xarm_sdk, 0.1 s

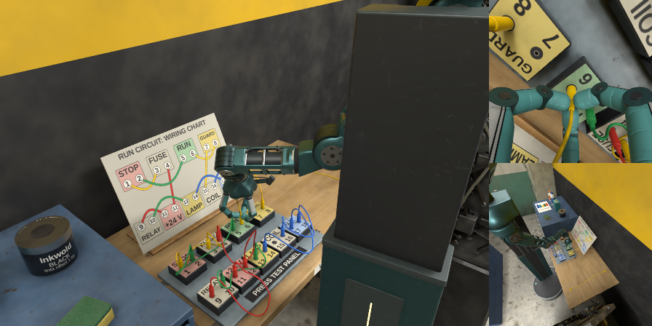R -7 431 64, 0 1 -100, -98 -19 0, 6, tips 0 -10 136, 11 6 137, -10 6 137. Base. Camera -763 -89 757, 73 48 -48, 53 -85 -4
arm.set_servo_cartesian([-7.2, 431.1, 63.6, -180.0, 0.6, -79.2])
arm.set_gripper_position(36)
arm.move_thumb(0.0, -9.7, 136.3)
arm.move_index(10.9, 6.3, 136.5)
arm.move_middle(-10.4, 6.0, 137.2)
base.move(0.0, 0.0, 0.0)

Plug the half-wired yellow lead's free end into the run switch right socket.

arm.set_servo_cartesian([-7.3, 431.0, 54.6, -180.0, 0.4, -79.2])
arm.set_gripper_position(90)
arm.move_thumb(0.0, 7.9, 120.3)
arm.move_index(-13.1, -7.2, 112.1)
arm.move_middle(13.6, -8.0, 111.2)
